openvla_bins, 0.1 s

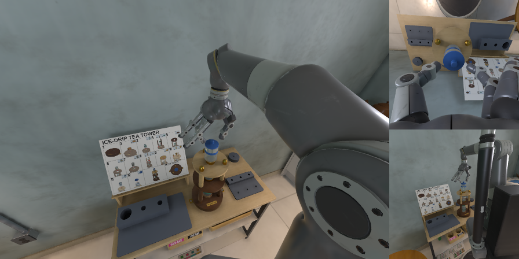R 74 31 566, -4 82 57, -94 15 -29, 60, tips 0 -43 176, 30 121 160, 0 40 179, -30 125 157. Base. Camera 811, 0 -81 -58

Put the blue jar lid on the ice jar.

130 122 116 128 128 128 101 128 128 128 128 128 128 128 128 128 128 128 128 128 128 128
